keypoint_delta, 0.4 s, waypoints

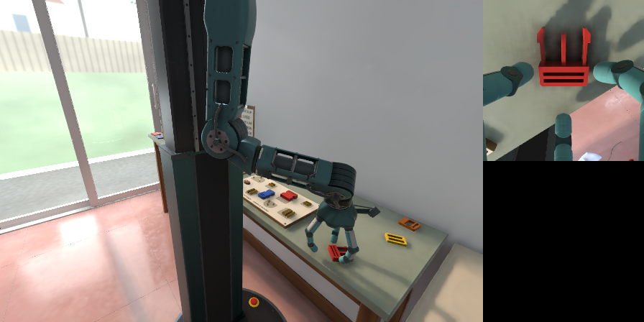R 246 438 474, 1 100 0, -56 0 -83, 66, tips 0 -41 153, 36 21 153, -36 21 153. Base. Camera 463, 0 36 93, 100 0 0

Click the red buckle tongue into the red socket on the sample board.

R501509500503500502496499496t500501500i500500500m500500500 B500500501
